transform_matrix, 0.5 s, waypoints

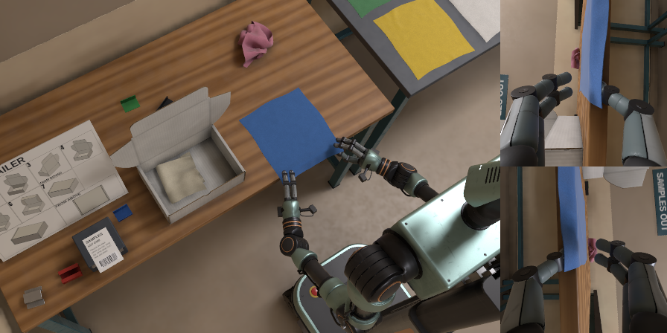R 478 -94 812, 86 51 -6, 7 0 100, 32, tips 0 -25 146, 12 25 146, -12 23 147. L 475 115 812, 87 -49 -6, -7 0 -100, 30, tips 0 24 145, 12 -24 146, -12 -23 146. Base. Camera 63 644 2476, 28 -25 -93, -54 -84 6
right matrix: -0.506 0.068 0.860 0.478 0.862 0.001 0.507 -0.094 0.033 0.998 -0.059 0.812; gripper: 0.032; thumb: 0.000 -0.025 0.146; index: 0.012 0.025 0.146; middle: -0.012 0.023 0.147
left matrix: -0.486 -0.070 0.871 0.475 -0.873 0.003 -0.487 0.115 0.031 -0.998 -0.063 0.812; gripper: 0.030; thumb: 0.000 0.024 0.145; index: 0.012 -0.024 0.146; middle: -0.012 -0.023 0.146
base: 0.000 0.000 0.000

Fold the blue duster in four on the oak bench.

right matrix: -0.513 0.078 0.855 0.478 0.858 0.000 0.514 -0.094 0.040 0.997 -0.067 0.813; gripper: 0.016; thumb: 0.000 -0.016 0.146; index: 0.012 0.017 0.147; middle: -0.012 0.014 0.147
left matrix: -0.486 -0.070 0.871 0.475 -0.873 0.004 -0.487 0.115 0.031 -0.998 -0.063 0.811; gripper: 0.014; thumb: 0.000 0.014 0.145; index: 0.012 -0.017 0.146; middle: -0.012 -0.014 0.146
